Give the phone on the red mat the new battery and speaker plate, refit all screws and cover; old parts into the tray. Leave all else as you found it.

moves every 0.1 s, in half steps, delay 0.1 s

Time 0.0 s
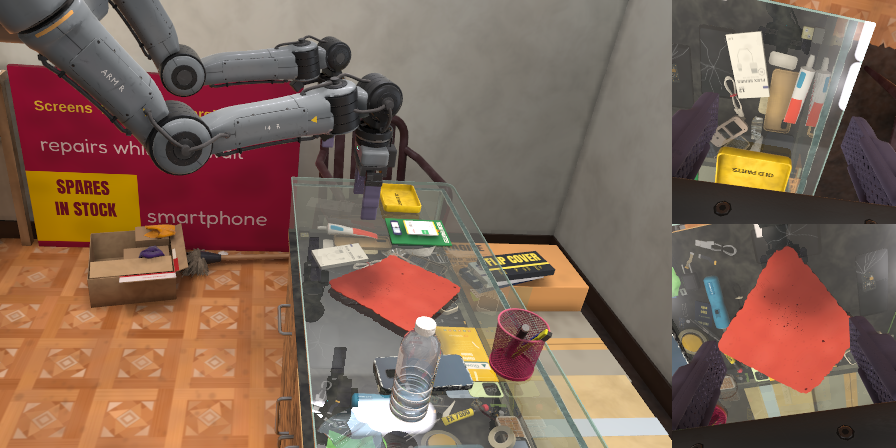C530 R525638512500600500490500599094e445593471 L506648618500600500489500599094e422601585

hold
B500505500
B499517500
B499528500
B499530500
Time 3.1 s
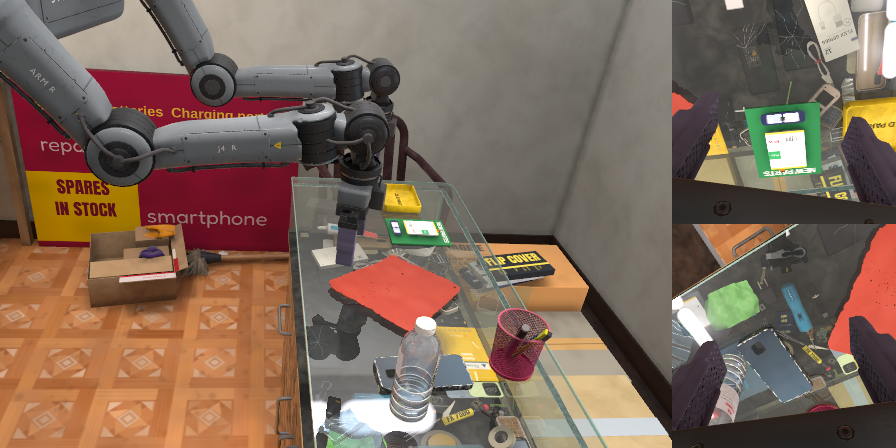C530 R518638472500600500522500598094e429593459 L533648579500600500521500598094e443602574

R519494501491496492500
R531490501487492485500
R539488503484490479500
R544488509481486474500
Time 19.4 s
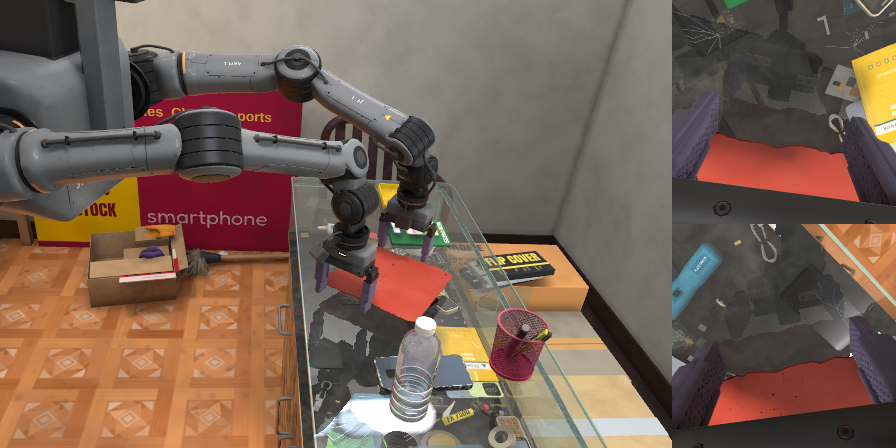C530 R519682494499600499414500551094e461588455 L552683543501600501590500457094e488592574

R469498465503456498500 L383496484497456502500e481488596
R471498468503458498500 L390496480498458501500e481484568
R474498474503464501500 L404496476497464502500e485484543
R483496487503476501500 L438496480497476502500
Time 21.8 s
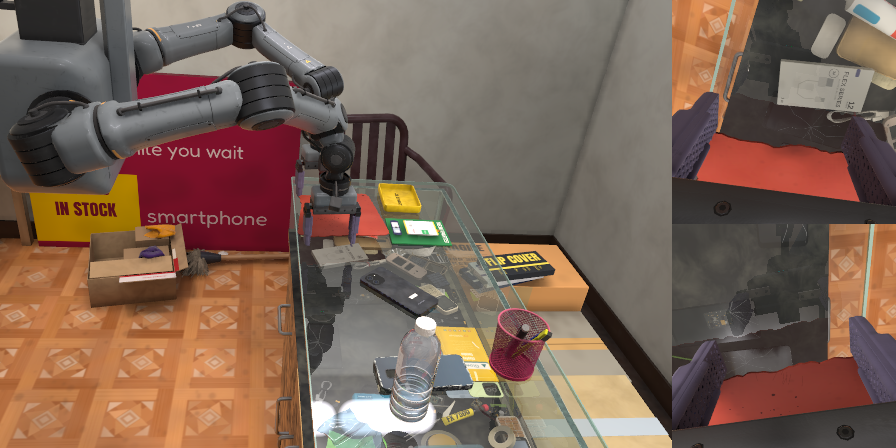C530 R512682547500600498402500480094e476580490 L504682605500600501596500529094e449587647

hold
hold
R497512506 L504512491
R498526505 L507526489497500499500
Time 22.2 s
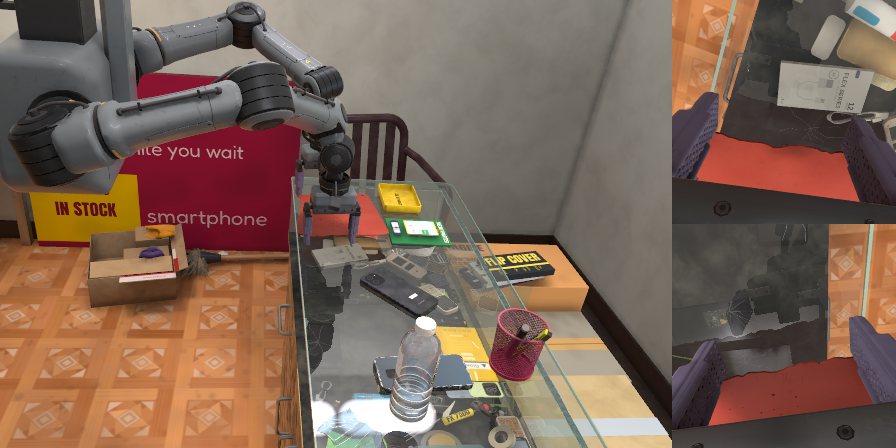C530 R511682547500600499402500480094e476580490 L504682606500600501596500529094e449587647

R499528503503500501500 L507528487
R498524505 L506522490
R498518508 L505518493
R498512508 L503514494
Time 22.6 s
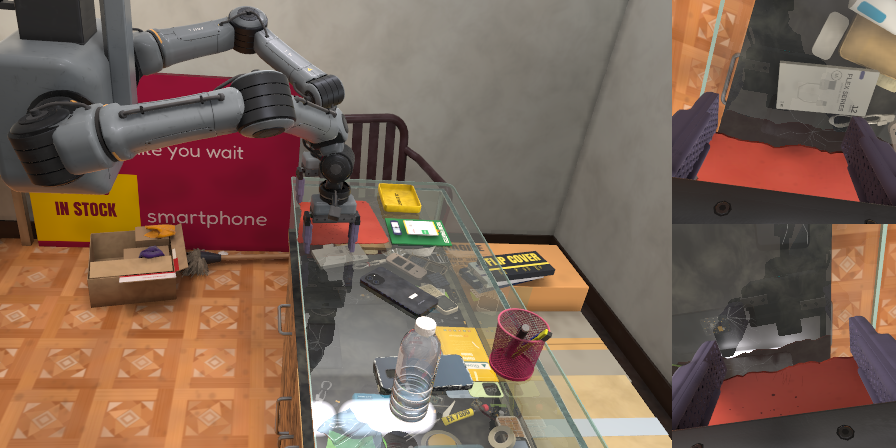C530 R512688546500600498402500480094e477584490 L504687605500600501596500528094e451591646

R498506508
hold
hold
R499498498 L499498503
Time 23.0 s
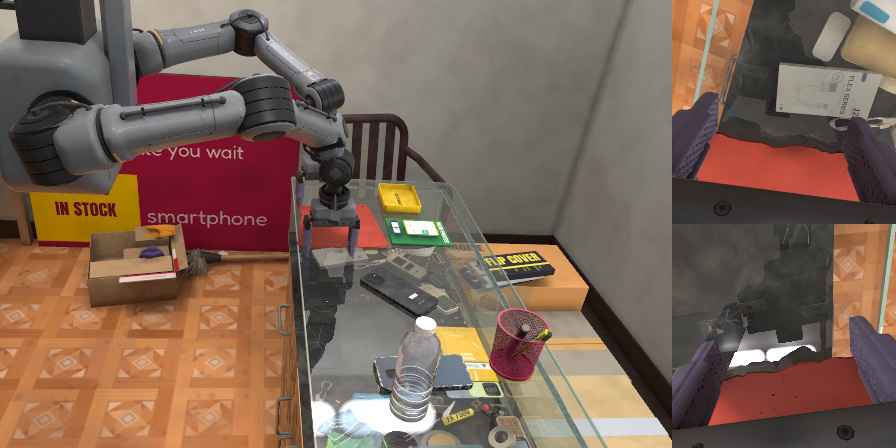C530 R512689546500600499402500480094e477585490 L504689605500600501596500528094e451592646

R501492490 L497492511
R503472489 L497472511
R503454494503498501500 L499452503500502500500
R509448492503486501500 L508448491495514498500
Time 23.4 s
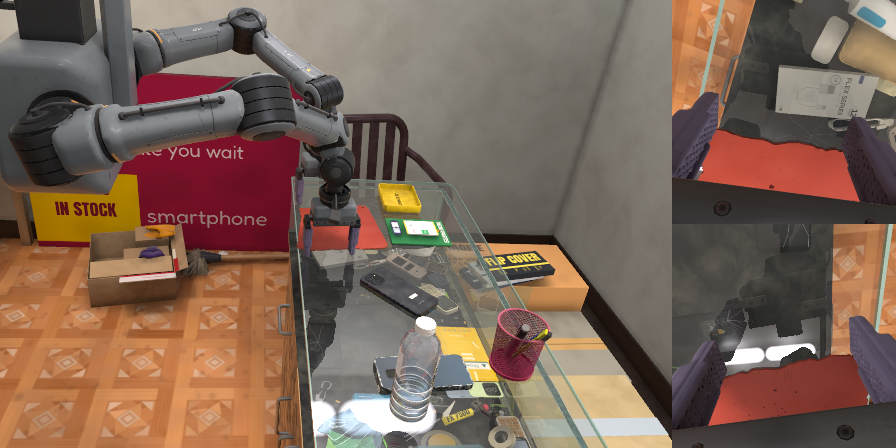C530 R512687545500600500402500480094e477583488 L504686607500600500596500529094e449590648

R518454483500470500500 L515456478486528499500
R520470482498442501500e487464505 L517470472475552493500e486486515
R517484486500418500500e491478505 L518482471467574486500e477494529
R518490487500410500500e498496497 L517488472463582479500e477506532
